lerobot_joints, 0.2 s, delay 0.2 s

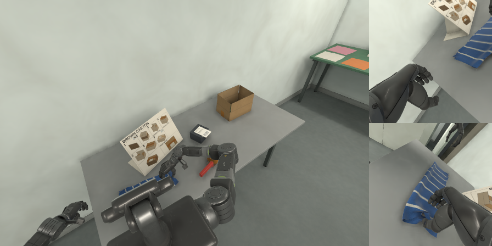R joints 64 47 -88 84 111 -49 -67, 451 -174 831, 0 4 -100, 7 100 4, 43, tips 15 18 124, 21 76 125, 4 76 125, -13 76 122, -28 78 110. L joints 79 81 -99 117 56 -33 32, 430 322 934, 9 -4 -99, -93 35 -10, 45, tips 15 -17 124, 21 -77 125, 4 -77 125, -13 -78 122, -27 -79 109. Torso joints 349. Base. Camera -190 -26 1876, 67 -32 -67, -49 -87 -8
{"right_j1.pos": 64.0, "right_j2.pos": 47.5, "right_j3.pos": -87.7, "right_j4.pos": 84.1, "right_j5.pos": 111.3, "right_j6.pos": -48.8, "right_j7.pos": -67.0, "right_grip.pos": 44, "right_thumb_x.pos": 15.0, "right_thumb_y.pos": 18.2, "right_thumb_z.pos": 124.3, "right_index_x.pos": 20.9, "right_index_y.pos": 75.7, "right_index_z.pos": 125.0, "right_middle_x.pos": 3.8, "right_middle_y.pos": 75.9, "right_middle_z.pos": 125.3, "right_ring_x.pos": -12.6, "right_ring_y.pos": 76.2, "right_ring_z.pos": 121.9, "right_little_x.pos": -27.7, "right_little_y.pos": 78.4, "right_little_z.pos": 109.6, "left_j1.pos": 78.7, "left_j2.pos": 80.8, "left_j3.pos": -99.0, "left_j4.pos": 117.3, "left_j5.pos": 56.4, "left_j6.pos": -33.0, "left_j7.pos": 32.1, "left_grip.pos": 47, "left_thumb_x.pos": 14.8, "left_thumb_y.pos": -16.5, "left_thumb_z.pos": 124.2, "left_index_x.pos": 21.3, "left_index_y.pos": -76.9, "left_index_z.pos": 125.1, "left_middle_x.pos": 3.8, "left_middle_y.pos": -77.1, "left_middle_z.pos": 125.2, "left_ring_x.pos": -12.7, "left_ring_y.pos": -77.9, "left_ring_z.pos": 121.7, "left_little_x.pos": -27.3, "left_little_y.pos": -79.3, "left_little_z.pos": 109.3, "t1.pos": 348.9, "forward.pos": 0.0, "left.pos": 0.0, "turn_left.pos": 0.0}

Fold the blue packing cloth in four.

{"right_j1.pos": 64.1, "right_j2.pos": 47.8, "right_j3.pos": -87.6, "right_j4.pos": 84.4, "right_j5.pos": 111.4, "right_j6.pos": -49.0, "right_j7.pos": -66.9, "right_grip.pos": 56, "right_thumb_x.pos": 15.0, "right_thumb_y.pos": 13.0, "right_thumb_z.pos": 124.3, "right_index_x.pos": 20.9, "right_index_y.pos": 81.7, "right_index_z.pos": 125.0, "right_middle_x.pos": 3.8, "right_middle_y.pos": 80.7, "right_middle_z.pos": 125.3, "right_ring_x.pos": -12.6, "right_ring_y.pos": 82.2, "right_ring_z.pos": 121.9, "right_little_x.pos": -27.6, "right_little_y.pos": 83.2, "right_little_z.pos": 109.6, "left_j1.pos": 78.7, "left_j2.pos": 80.8, "left_j3.pos": -99.0, "left_j4.pos": 117.4, "left_j5.pos": 56.4, "left_j6.pos": -33.0, "left_j7.pos": 32.1, "left_grip.pos": 47, "left_thumb_x.pos": 14.6, "left_thumb_y.pos": -16.4, "left_thumb_z.pos": 124.1, "left_index_x.pos": 21.3, "left_index_y.pos": -77.3, "left_index_z.pos": 125.0, "left_middle_x.pos": 3.8, "left_middle_y.pos": -77.0, "left_middle_z.pos": 125.2, "left_ring_x.pos": -12.8, "left_ring_y.pos": -77.7, "left_ring_z.pos": 121.7, "left_little_x.pos": -27.2, "left_little_y.pos": -79.1, "left_little_z.pos": 109.3, "t1.pos": 348.9, "forward.pos": -0.1, "left.pos": -0.1, "turn_left.pos": 0.0}
